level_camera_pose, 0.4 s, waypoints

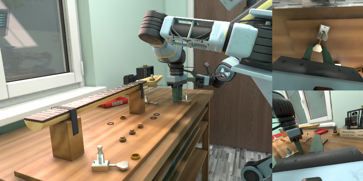R 254 177 1174, -98 -10 -16, -16 0 99, 0. L 192 255 1039, 1 100 0, -67 0 -74, 31. Base. Camera 286, -1 19 98, 100 5 0
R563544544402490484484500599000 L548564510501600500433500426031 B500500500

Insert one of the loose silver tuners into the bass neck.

L552559504500600499405500468000
